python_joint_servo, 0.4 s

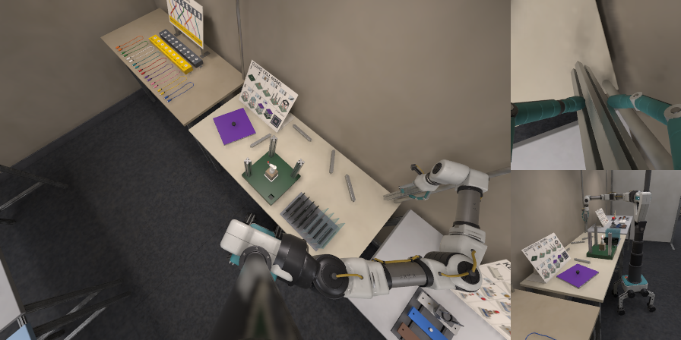R joints 84 69 -84 65 -104 84 -113, 565 -615 1058, 7 -20 -98, 33 -92 21, 30, tips 0 -20 198, 18 12 201, -19 11 202. Torso joints 496. Base. Head 24 69. Camera 28 9 1995, 33 15 -93, 40 -92 -1
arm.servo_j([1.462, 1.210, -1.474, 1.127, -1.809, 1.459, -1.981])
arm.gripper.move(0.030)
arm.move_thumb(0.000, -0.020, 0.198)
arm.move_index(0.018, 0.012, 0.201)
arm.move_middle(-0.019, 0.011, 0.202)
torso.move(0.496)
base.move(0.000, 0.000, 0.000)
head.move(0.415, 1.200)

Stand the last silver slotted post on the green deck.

arm.servo_j([1.488, 1.255, -1.449, 1.482, -1.803, 1.623, -1.573])
arm.gripper.move(0.015)
arm.move_thumb(0.000, -0.015, 0.196)
arm.move_index(-0.002, 0.007, 0.195)
arm.move_middle(0.001, 0.006, 0.196)
